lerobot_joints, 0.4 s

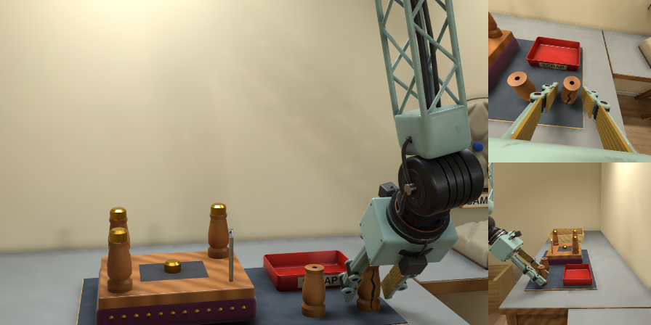R joints 18 50 142 -118 48 15, 477 -381 850, 0 -69 -72, -100 0 0, 64. Torso joints 149. Base. Camera 896 626 1268, -18 -97 -18, -98 18 1
{"j1.pos": 18.3, "j2.pos": 49.6, "j3.pos": 142.1, "j4.pos": -118.4, "j5.pos": 48.3, "j6.pos": 14.9, "grip.pos": 36, "t1.pos": 149.4, "forward.pos": 0.0, "left.pos": 0.0, "turn_left.pos": 0.0}

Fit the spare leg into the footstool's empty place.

{"j1.pos": 20.2, "j2.pos": 41.3, "j3.pos": 145.2, "j4.pos": -123.6, "j5.pos": 45.2, "j6.pos": 7.9, "grip.pos": 36, "t1.pos": 149.5, "forward.pos": 0.0, "left.pos": 0.0, "turn_left.pos": 0.0}
